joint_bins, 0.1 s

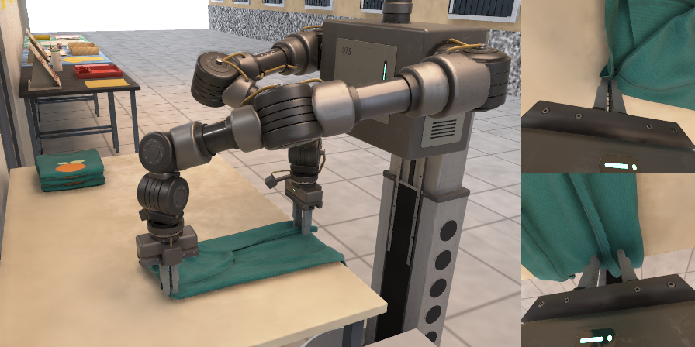R joints 86 -11 -122 130 -68 -23 50, 250 -42 20, 0 0 -100, -3 -100 0, 33. L joints 85 -5 -117 44 -67 15 51, 629 75 24, 0 0 -100, -100 3 0, 4. Torso joints 750. Base. Camera 825 864 583, -42 -83 -36, -90 44 1

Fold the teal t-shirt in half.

128 128 128 128 128 128 128 57 128 128 128 128 128 128 128 0 128 128 128 128
